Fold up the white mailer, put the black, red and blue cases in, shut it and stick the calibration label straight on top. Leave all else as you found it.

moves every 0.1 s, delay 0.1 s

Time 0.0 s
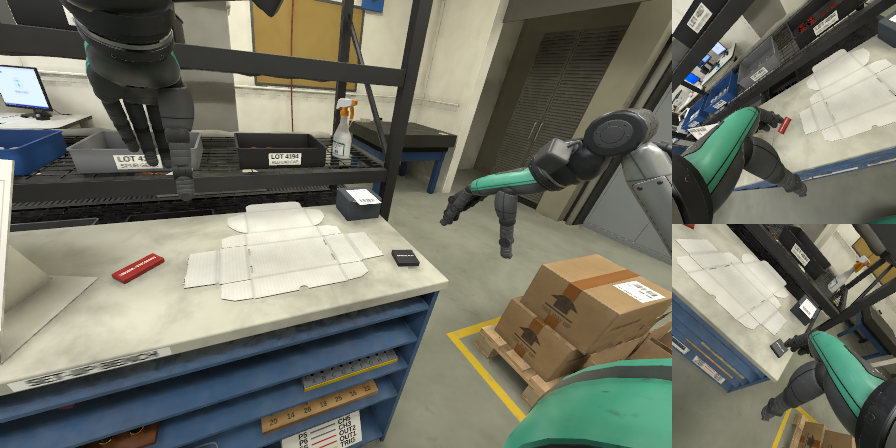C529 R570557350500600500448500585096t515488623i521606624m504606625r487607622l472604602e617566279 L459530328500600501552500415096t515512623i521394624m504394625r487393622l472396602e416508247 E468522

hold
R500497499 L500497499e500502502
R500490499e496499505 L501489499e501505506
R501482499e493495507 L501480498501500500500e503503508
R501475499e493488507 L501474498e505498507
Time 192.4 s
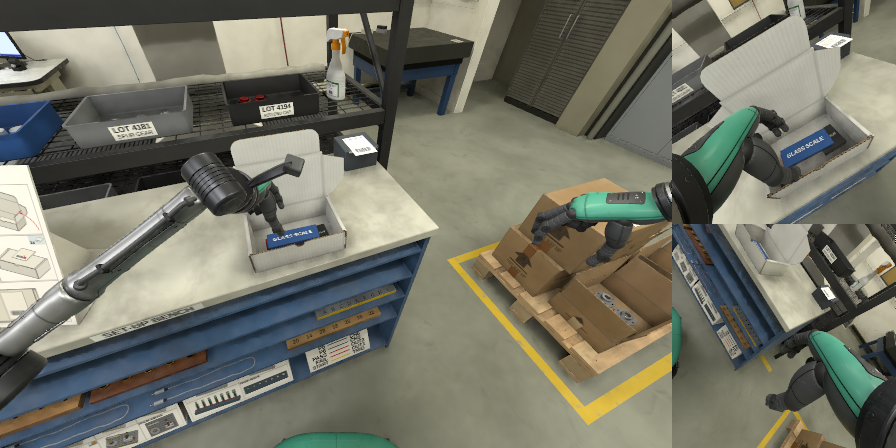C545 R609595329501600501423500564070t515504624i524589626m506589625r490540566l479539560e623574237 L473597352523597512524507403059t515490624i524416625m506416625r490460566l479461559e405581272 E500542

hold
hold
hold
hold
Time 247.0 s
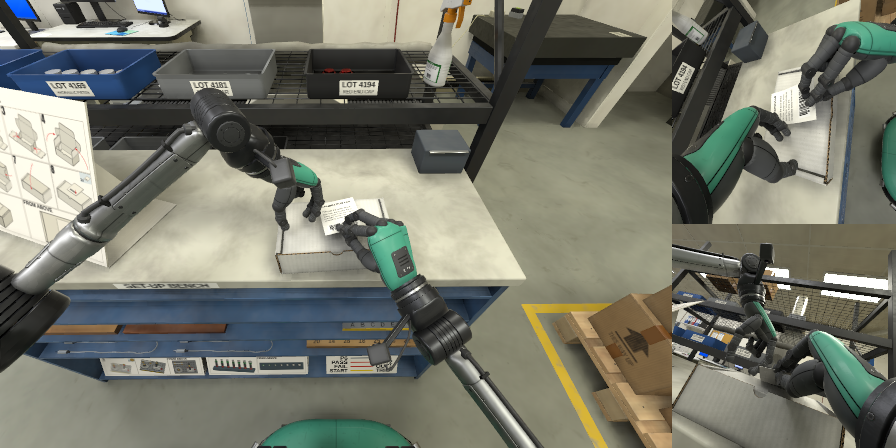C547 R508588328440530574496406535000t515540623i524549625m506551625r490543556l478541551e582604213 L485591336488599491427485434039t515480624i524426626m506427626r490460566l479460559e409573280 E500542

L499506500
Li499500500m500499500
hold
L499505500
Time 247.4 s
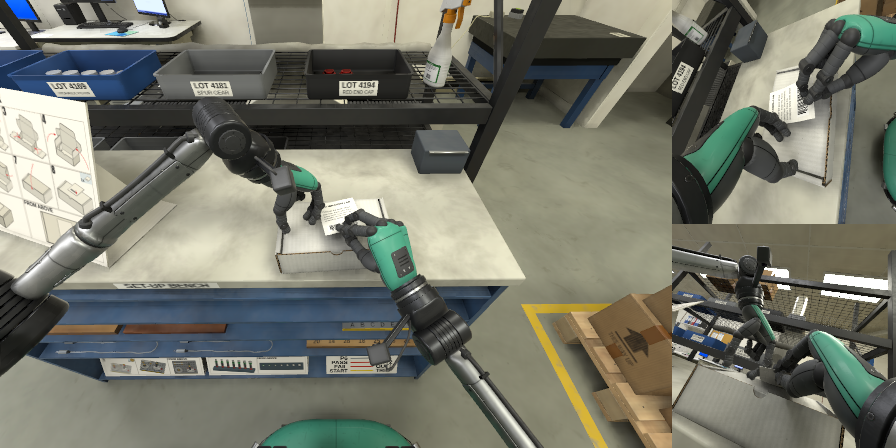C547 R508588328440530574496406535000t515540623i524549625m506551625r490543556l478541551e582604213 L485593336489599491426486434038t515480624i524427625m506427625r490460566l479460559e409574280 E500542

R499499501 Li500499500
R499496505 Lm500498500
R499493509
R500491511499500500500
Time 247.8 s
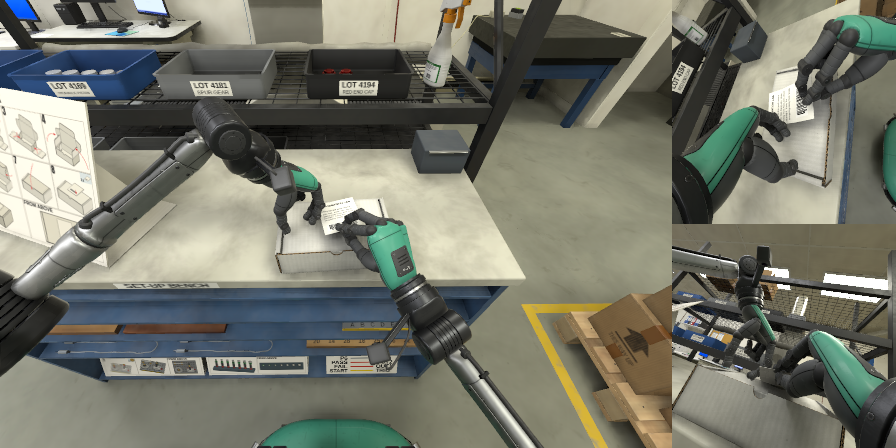C547 R508587329440530574496406535000t515540623i524549625m506551625r490543556l478541551e582604214 L485593336489599491426486434038t515480624i524427625m506427625r490460566l479460559e409574280 E500542

R499491511
R499490511499500500500
R499490511499500500500 Lm500498501
R499490510498500500500 Li500499501
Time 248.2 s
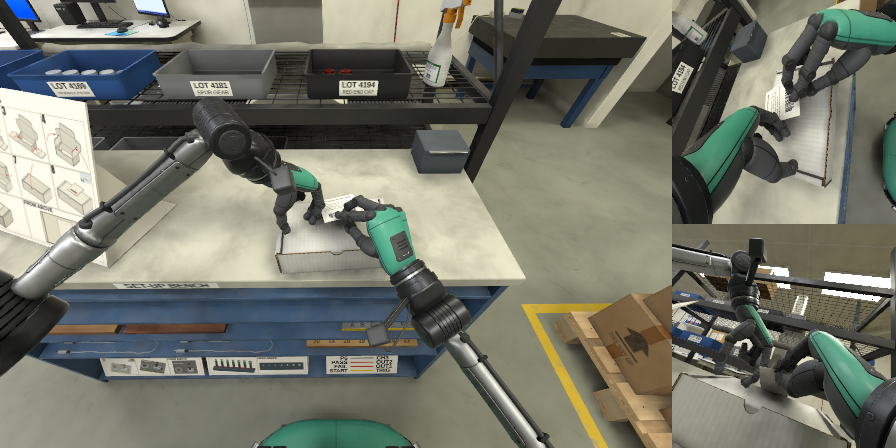C547 R507584333440531574496407535000t515540623i524549625m506551625r490543556l478541551e582605219 L485593336489599491426486434038t515480624i524427625m506427625r490460566l479460559e409574280 E500542

R499490510
R499490510498500500500
R500490511 Lm501498501
R500490510498501500500
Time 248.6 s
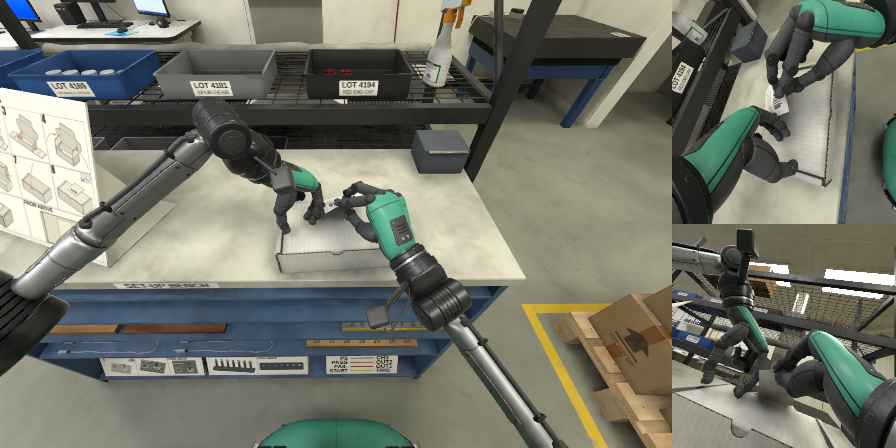C547 R507580337440532573496407538000t515540623i524549625m506551625r490543556l478541551e582606224 L485593336489599491426486434038t515480624i524427625m506427625r490460566l479460559e409574280 E500542

R499490510
R499489510499500500500
R499489509 Lm500498501
R500490505505500500500 Li500498500
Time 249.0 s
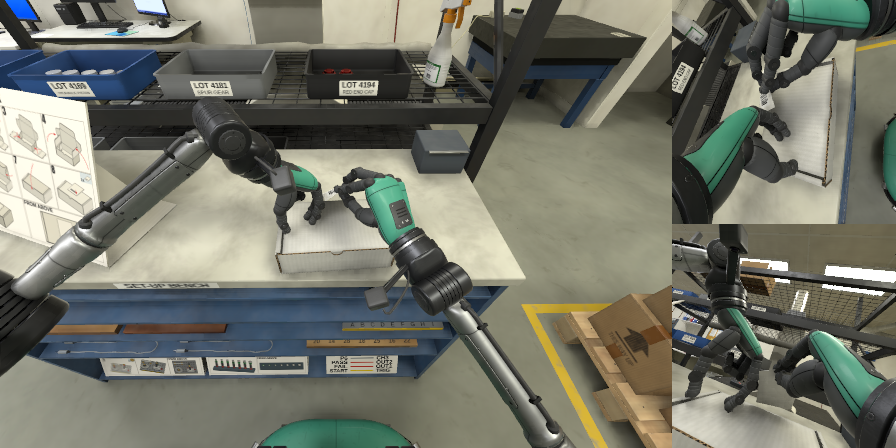C547 R507576340440534573496408539000t515540623i524549625m506551625r490543556l478541551e581606229 L485593336489599491426486434038t515480624i524427625m507427625r490460566l479460559e409574280 E500542

R500490500510500501500
R500490496513500501500
R500491495513500501500
R500495497509500501500
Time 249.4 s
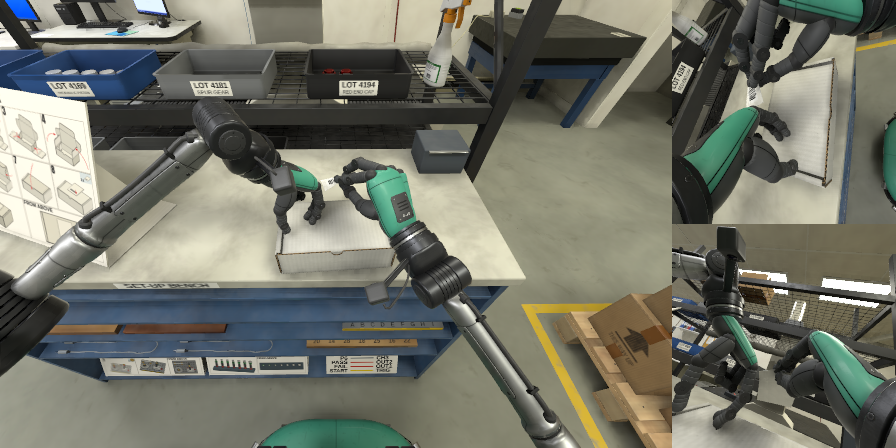C547 R507572341440527575497405531000t515540623i524549625m506551625r490543556l478541551e581606230 L485593336489599491426486434038t515480624i524427625m507427625r490460566l479460559e409574280 E500542

R499498499504500500500t502515494i499497498
hold
R500500501
hold
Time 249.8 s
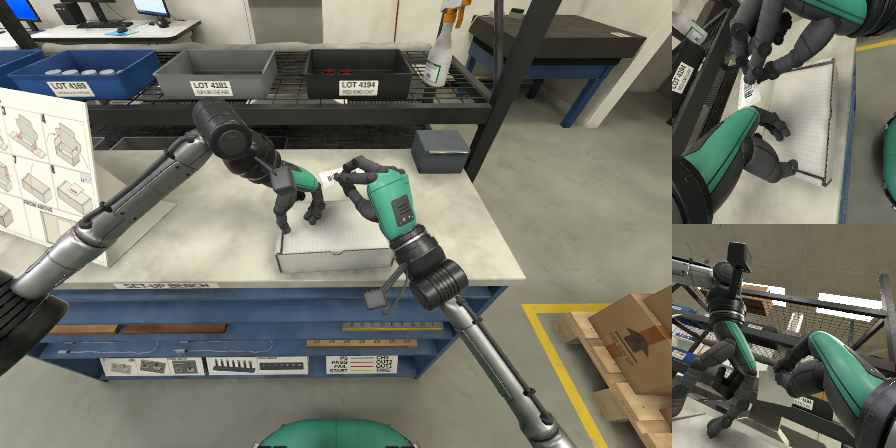C547 R507569340440519578497402521000t515540623i523549625m506551625r490543556l478541551e581606230 L485593336489599491426486434038t515480624i524427625m507427625r490460566l479460559e409574280 E500542

R499503497500502500500 L498498500i499498501m499498501
R498507488500505500500 L497487500
R498511482500507500500 L491473502
R498513480500507500500 L482462504i501501500m500501500
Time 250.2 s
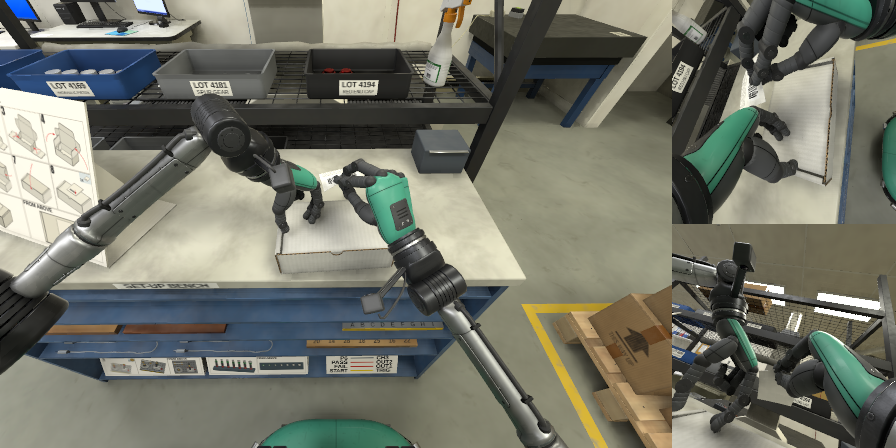C547 R507571338442519579498402521000t515540623i523549625m506551625r490543556l478541551e578607225 L485591336488599491426485434040t515480624i523425626m506425626r490460566l479460559e409573280 E500542

R499516482500505500500 L475462506i501502499m501502499
R499518485 L475469507
R500516490 L482480505
R500509496 L492490503
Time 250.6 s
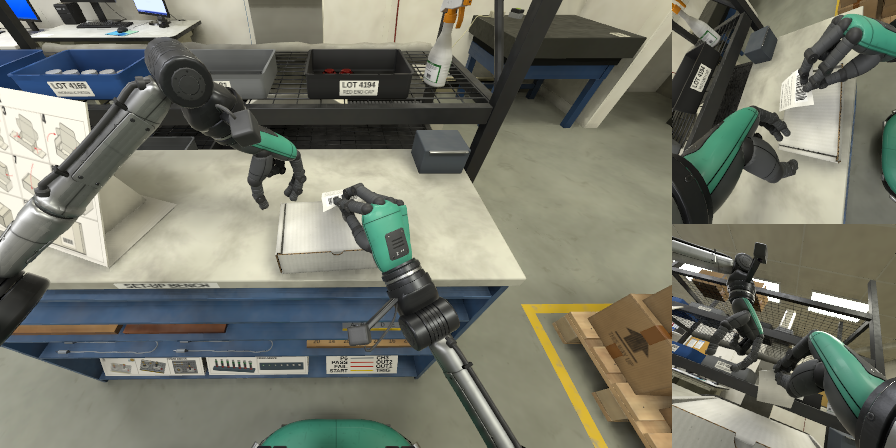C547 R507577331448519583499402521000t515540623i523549625m506551625r490543556l478541551e572607214 L477578338488599491427485434038t515480624i524427625m506427625r490460566l479460559e406567282 E500542

hold
hold
L500500500
R500500499 L502500500
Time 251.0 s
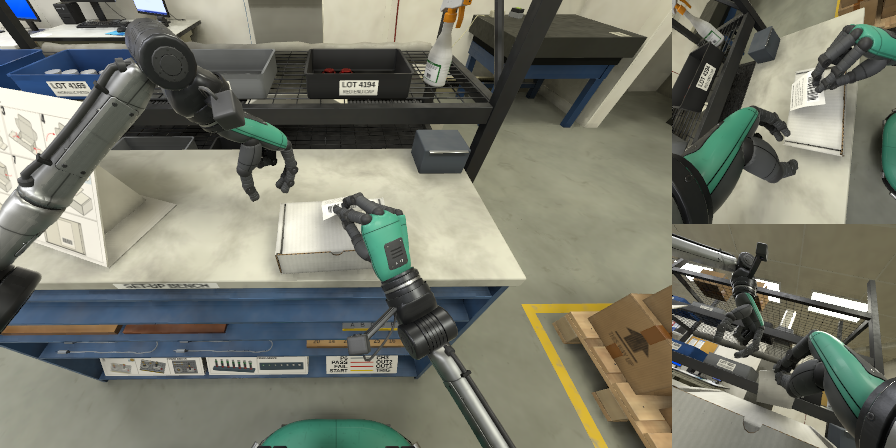C547 R507579330448519583499402522000t515540623i523549625m506551625r490543556l478541551e572607212 L474575338488599490427485434038t515480624i524427625m507427625r490460566l479460559e406566282 E500542

R500504499 L512502503
R500509499 L524505507
R500512500 L538510511
R500512499498500500500 L546514512
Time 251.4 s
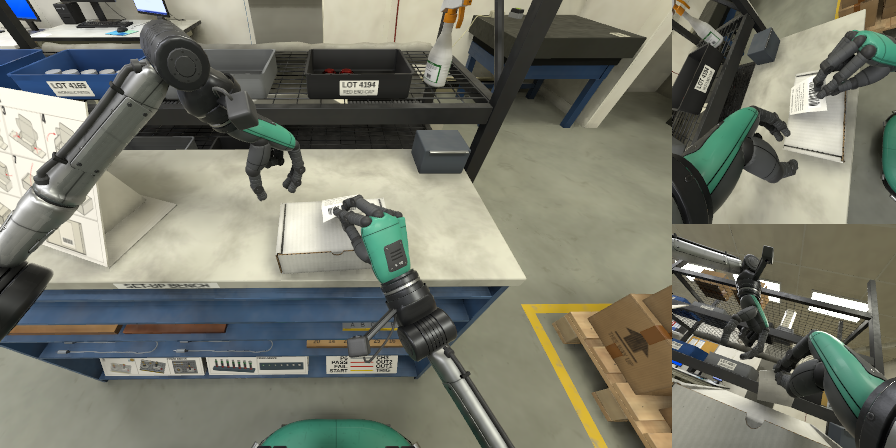C547 R507581330448519583499402521000t515540623i523549625m506551625r490543556l478541551e572606212 L479576340488599490427485434038t515480624i524427625m507427625r490460566l479460559e409566285 E500542

R500511497496500500500 L546519510
R500510495493500501500 L539523507
R500508495491500501500 L526522503
R499507496491500500500 L515518501
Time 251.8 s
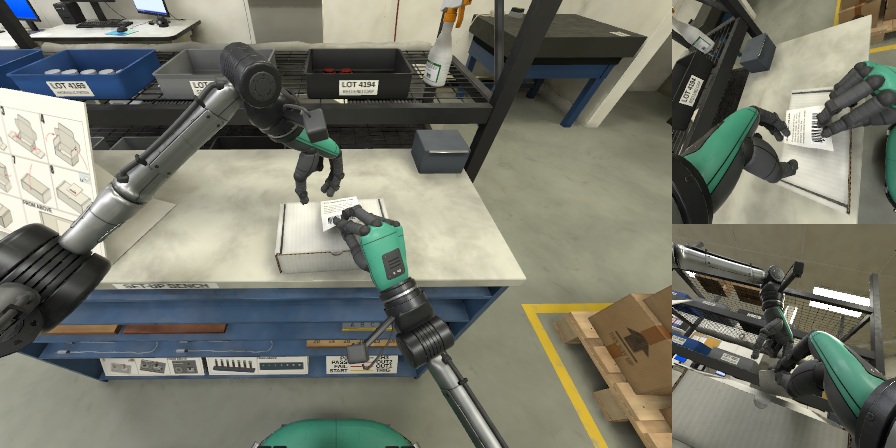C547 R507586329448523582500404526000t515540623i523549625m506551625r490543556l478541551e571606209 L496583344488599490427484434038t515480624i524427625m507427625r490460566l479460559e421568290 E500542

R499505498494500499500 L507514499
R500502499 L504512500
L502511500
L501511499
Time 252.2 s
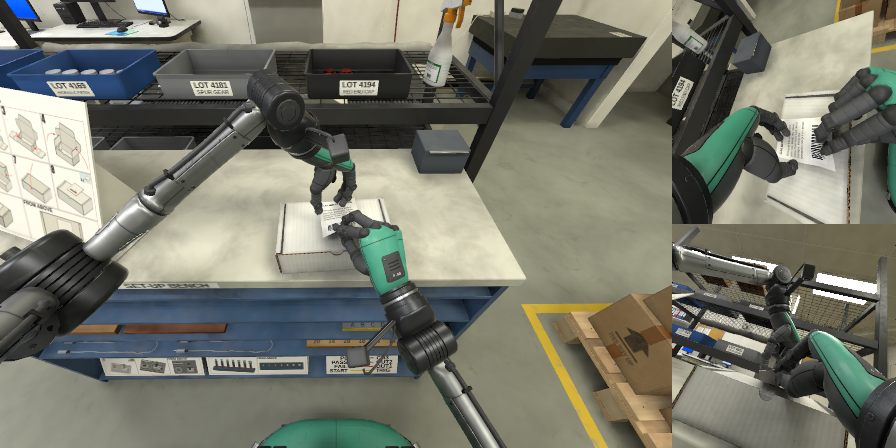C547 R507588328448530580500406535000t515540623i523549625m506551625r490543556l478541551e571605207 L500589344488599490427485434038t515480624i524427625m507427625r490460566l479460559e424571290 E500542

L500512499
L500511499
L499508500
Li500498501
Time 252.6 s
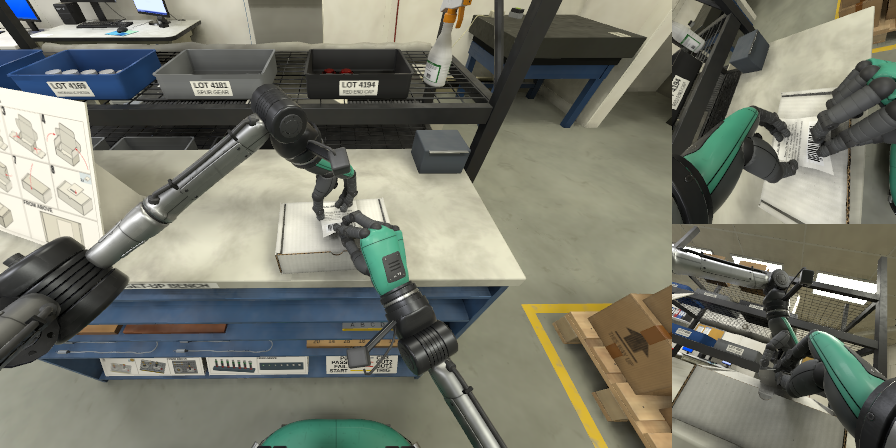C547 R507588328448530580500406535000t515539623i524549625m506551624r490543556l478541551e571605207 L501593344489599491426486434037t515480624i524428625m507428625r490460566l479460559e423572289 E500542

Li500497501m500498501
L498507499
Li500496502m500497502
Rt501508497i500498499m500498499 Li500495502
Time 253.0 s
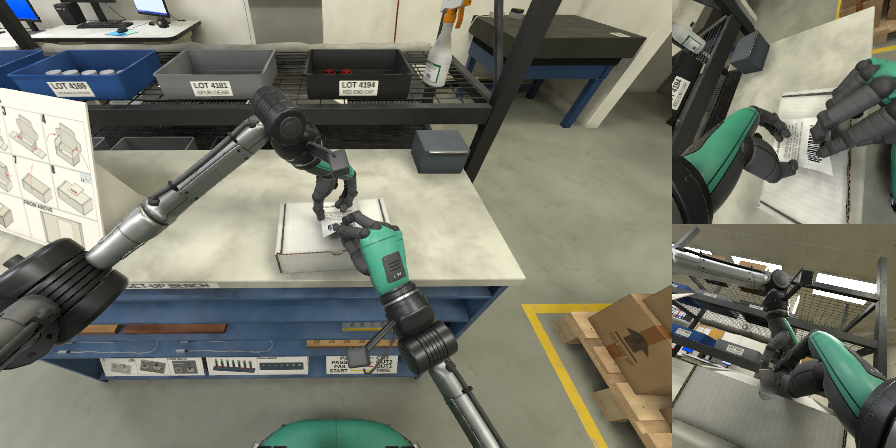C547 R507588328448530580500406535000t515539623i524550625m506550624r490543556l478541551e571605208 L501593344489599492426486434036t515480624i523429625m506428624r490460566l479460559e423573289 E500542

Rt501500500i500501500m500499500 Lt500499500m500497502
Rt500499500m500501500 Li501494501m500496501
Rt500499500i500503501m500502500 Lm500496501
Rt500499500i500504501m500503500 Li501494501
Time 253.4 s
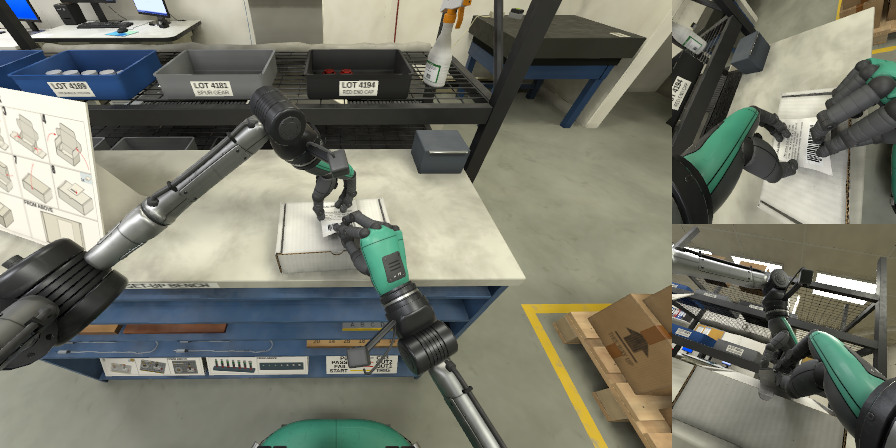C547 R507588328448530580500406534000t515537624i523549625m506550625r490543556l478541551e571605208 L501593344489599492426487434036t515479624i523429625m506428625r490460566l479460559e423573289 E500542

Rt500498499i501506501m500504500 Lt500501500i501493501
Rt501491500i500512501m500510500r500500503l500499502
Rt501490500i501515501m500510500r500499504l501498505
Rt501490501i500510499m500507501r500498507l500499504 Li501493501m500496502
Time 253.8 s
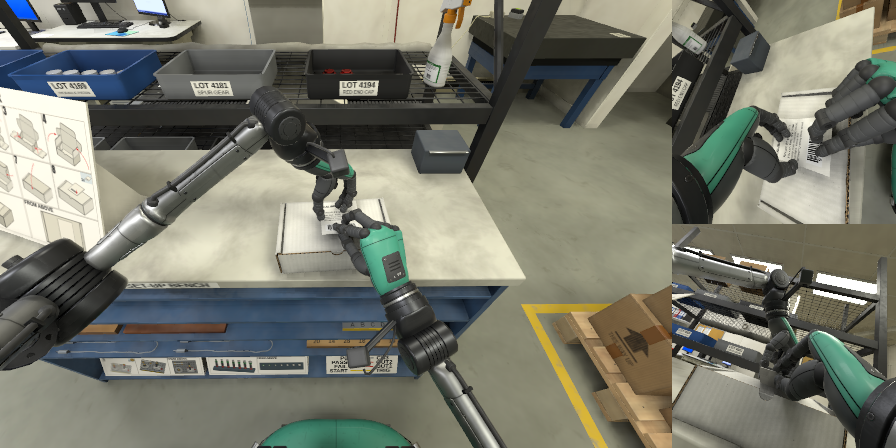C547 R507588328448530580500406535003t514534623i523550626m506554624r490543556l478541551e571605208 L501593344490599492426487434037t515480624i523428625m506427625r490460566l479460559e423573289 E500542

Rt501493501 Li501492501
Rt502496501r500501503l500500502
Rr500500502
Rr500500502l500500502 Lm500496501
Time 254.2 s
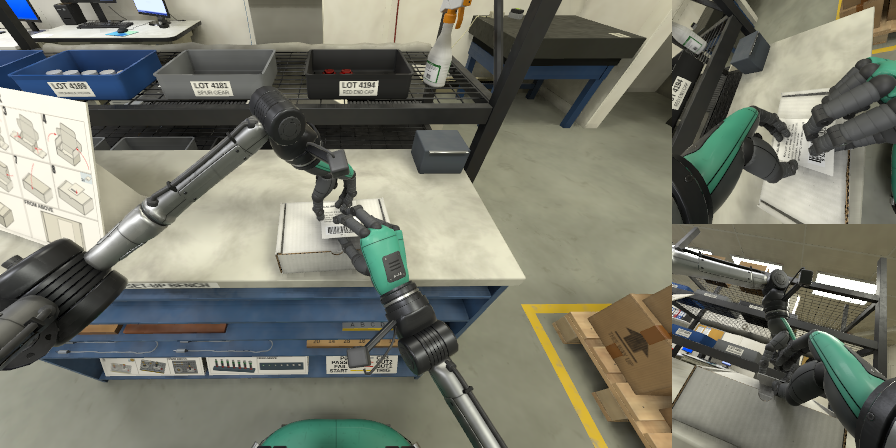C547 R507588328448530580500406534023t514525624i523563626m506563625r490541563l478540556e571605208 L501593344489599492426487434037t515480624i523428625m506427625r490460566l479460559e423573289 E500542

Rt502498500r500499502l500500502 Li501491500m500495501
hold
R500501500
R500500492t502498501
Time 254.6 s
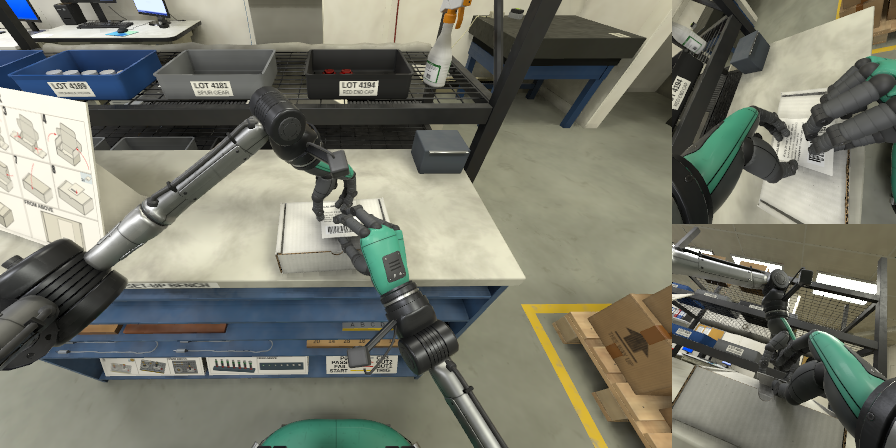C547 R507588328448530580499406535022t515526624i523563626m506563625r490541565l478540559e571605208 L501593344489599492426487434038t515480624i523427625m506427625r490460566l479460559e423573289 E500542

R501499484l501499501 L499507501i502491501m500496502
R502499476t503499501
R502498470t504500500 Li501491502
R502499466t505501499 Lm500494503
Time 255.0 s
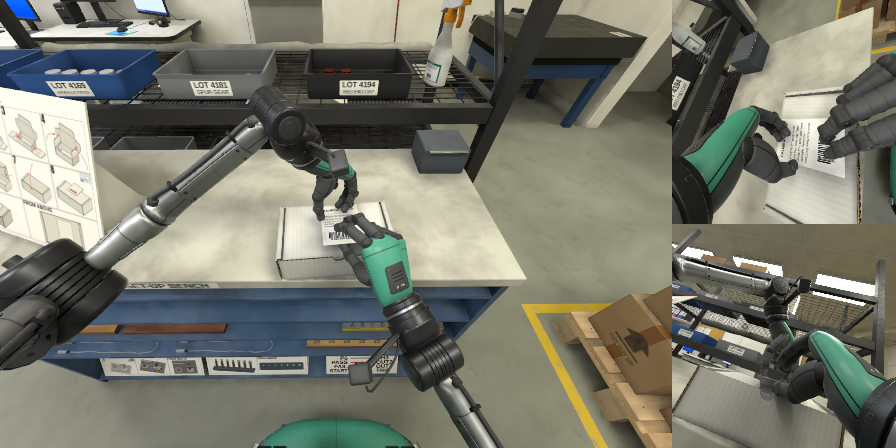C547 R507588322448530580499406535024t512524625i523563626m506563625r490540566l479539560e572604203 L501593344490599491426487434037t515480624i525427624m506428624r490460566l479460559e423573289 E500542

R502502467t502503499 Li500491502m500494503
R499510479t499504500
R496518489t499505500e496494488
R494526495t499503500e493499495 Li500493501
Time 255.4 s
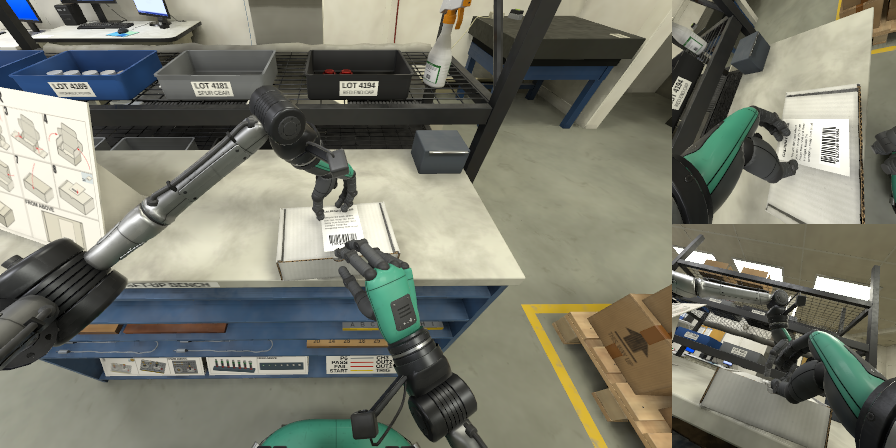C547 R508589311448530580500406534021t516527624i523563626m506563625r490540566l479539560e573597192 L501593344489599492426487434039t515480624i524426626m506426626r490460566l479460559e423573290 E500542

R493530496e492500498 Lm501495502
R493529498
R494524501
R495517507 Li499493501m501495501
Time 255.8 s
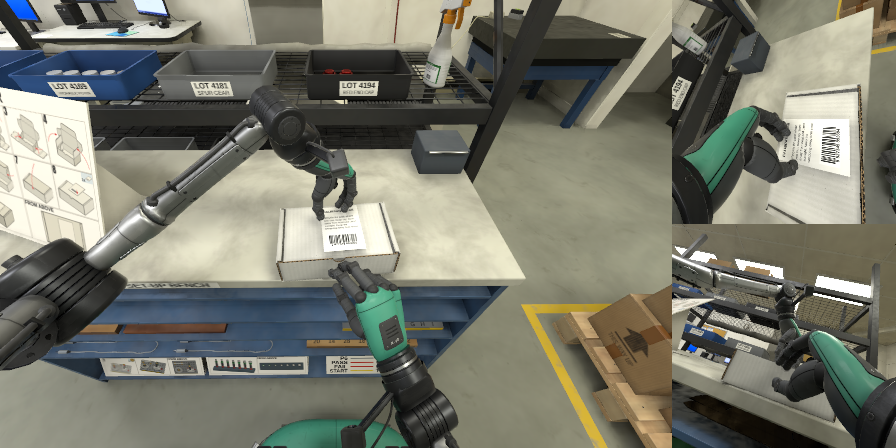C547 R505601309448529580500406534018t515530625i523563626m506563625r490540566l479539560e570597190 L501593344490599492426487434039t515480624i524426626m506427626r490460566l479460559e423573289 E500542

R497509514
R498503518
R499501518
R500500512 Li500494500
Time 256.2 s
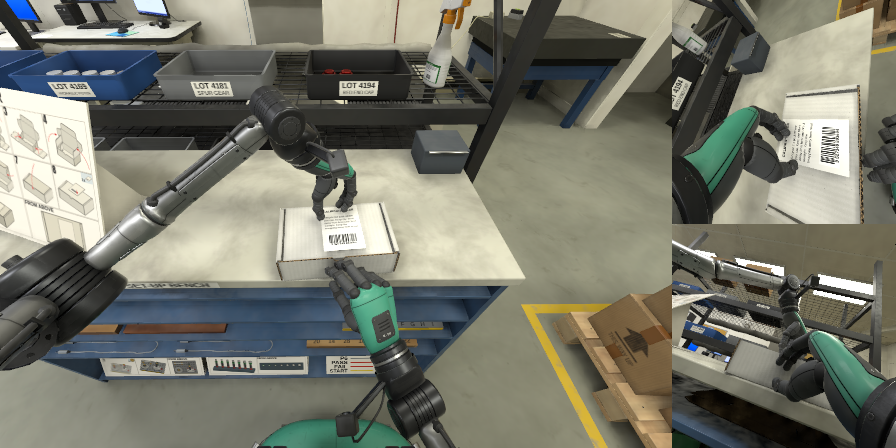C547 R503604314448529580500406534017t515530625i523563626m506561624r490540566l479539560e568600195 L501593344490599492426487434040t515480624i523425626m506425626r490460566l479460559e423573289 E500542

R501501508499500500500m500504502 Lm501498501
Li501498500m501500501
Rm500506503 Li501499500m500500501
Rm500507503 Li502500500m500501501
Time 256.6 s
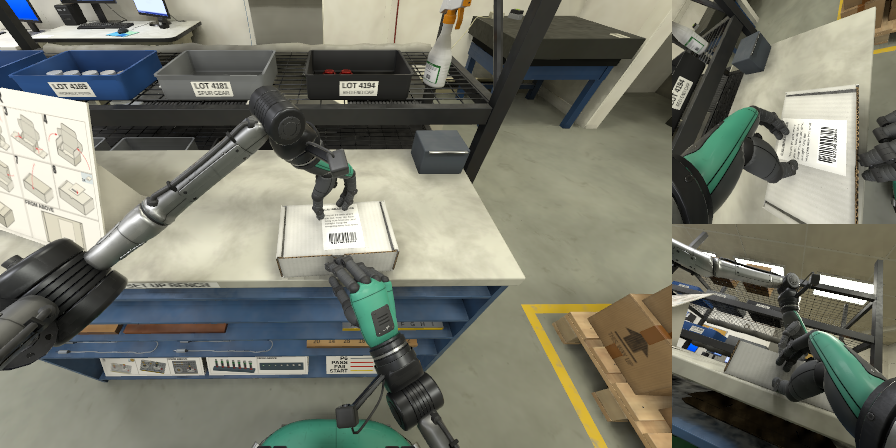C547 R503604315448529580500406534016t515530624i523563626m506559623r490540566l479539560e568601197 L501593345490599492426487433042t515480624i523423626m507423626r490460566l479460559e423573289 E500542

Rm500508503 L499508495i502500500m500501501
Rm500509504 L500506488i502501500m500502501
L500505482498500501500i501502500
R500501504m499509504 L501504480m500501500
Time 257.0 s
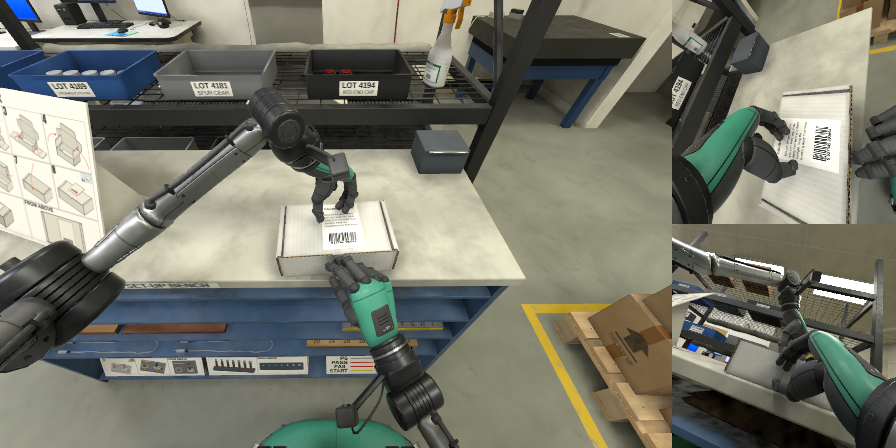C547 R503604315448529580500406534017t515530624i523563626m507561624r490540566l479539560e568601196 L501593342489599492427487433041t515480624i524423625m507426626r490460566l479460559e422573289 E500542

L501503479i500502500
Rm500508503 L501503479499500501500i499502500
L501502480
Rm500505501 L501502480500500500500i500502500
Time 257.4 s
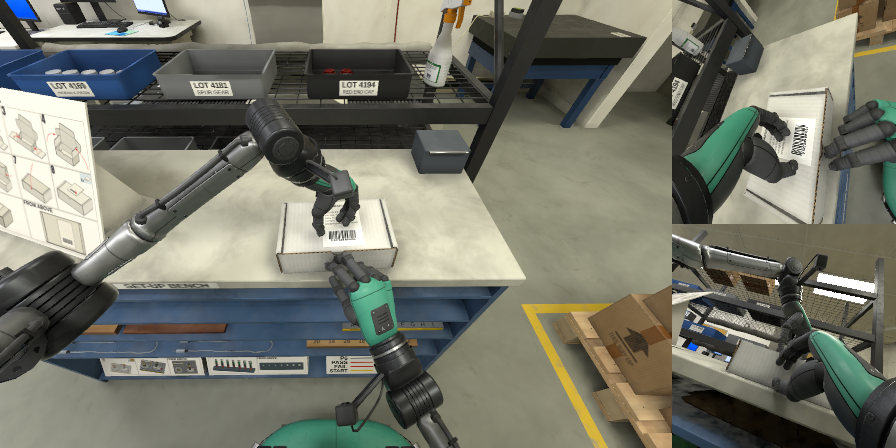C547 R503604315448530580500406535019t515530624i523563626m506565626r490540566l479539560e568601196 L501593335489599492427487433039t515480624i524426625m506427625r490460566l479460559e420575286 E500542

L501502480i500501500
L501502480
Rm500502500 L501502480
Rm501501500 L501502481500500500500
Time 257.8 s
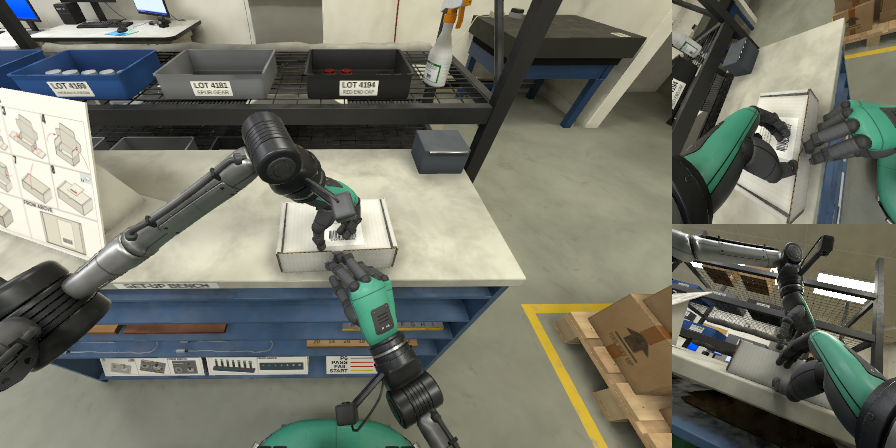C547 R503604316448530580500406535020t515530624i523563626m506567626r490540566l479539560e568601196 L502594327490599493427487433038t515480624i524427625m506427625r490460566l479460559e418577284 E500542

Rm501500500 L501501485
Rm500499500 L501501491
Rm500498500 L500501497
Rm500497499
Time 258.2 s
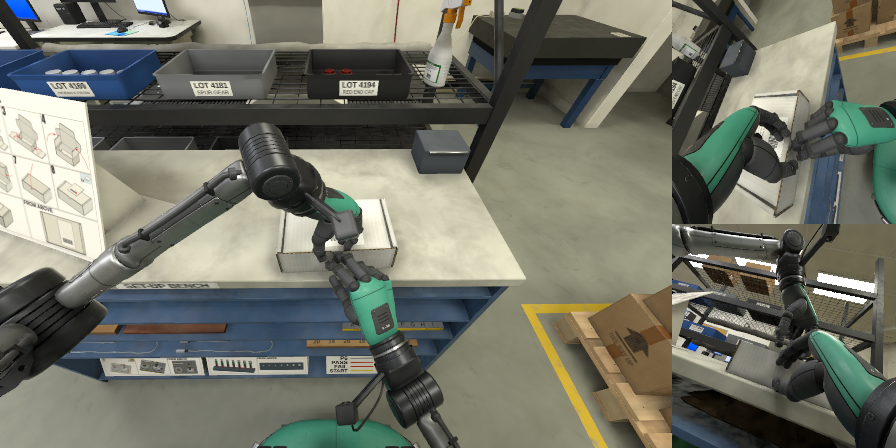C547 R503604316448530580500406535020t515530624i523563626m507566626r490540566l479539560e568601196 L502594321490599493427488433038t515480624i524427625m506427626r490460566l479460559e417578282 E500542

hold
L500500499m500499500
L500495500
L500490502
L500489511499501500500
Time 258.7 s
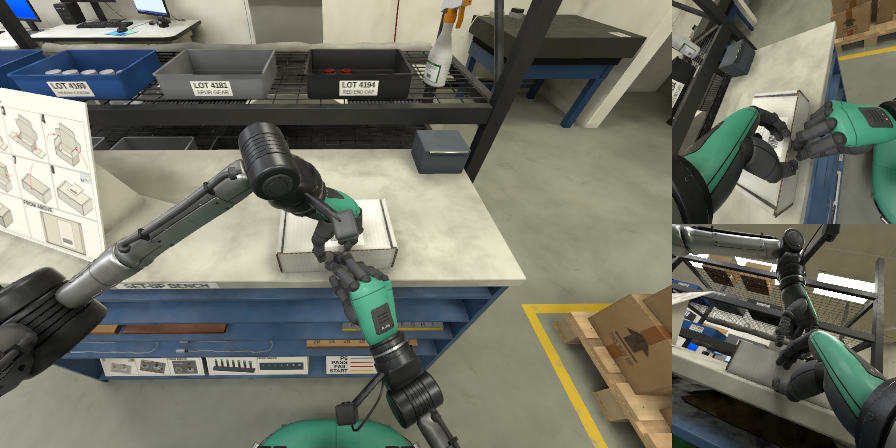C547 R503604316448530580500406535019t515530624i523563626m507564625r490540566l479539560e568601196 L502593321490599493427488433039t515480624i524427625m506426625r490460566l479460559e417578282 E500542

L500493520m500501500
L500496526499501500500
R500500500 L500498528499501501500
L499499527
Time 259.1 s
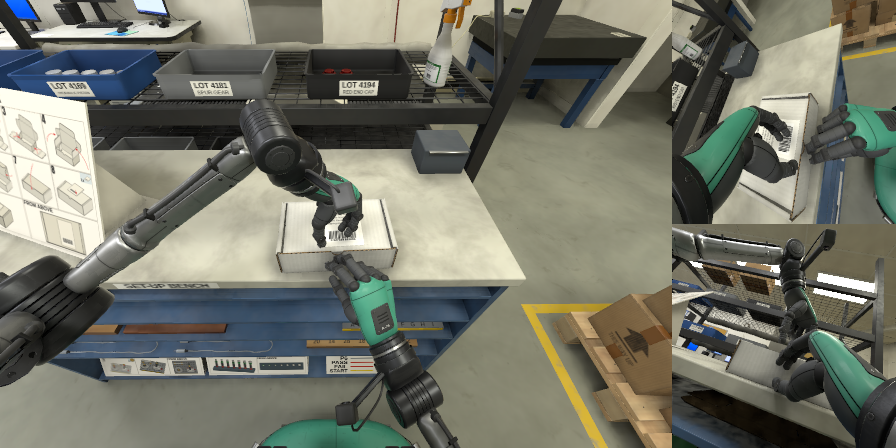C547 R503604316448530580500406535019t515530624i523563626m507564625r490540566l479539560e568601196 L502590327489599492426487434038t515480624i524427625m506427625r490460566l479460559e419575285 E500542

L500501523499500501500
L499505515
L500509507
L500511501
